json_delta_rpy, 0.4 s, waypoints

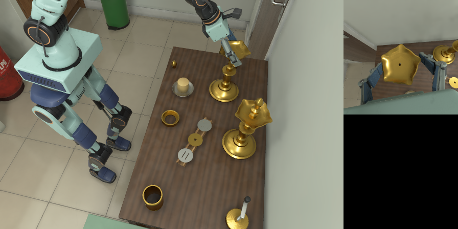R 653 235 251, 55 19 -81, 33 -94 0, 115. Base. Camera 676 -526 932, -19 51 -84, 94 34 -1

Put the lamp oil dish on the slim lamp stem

{"arm": {"position": {"x": -0.6, "y": -0.5, "z": -8.7}, "grip": 0.77}, "base": {"forward": 0.0, "left": 0.1, "turn_left": 0.0}}
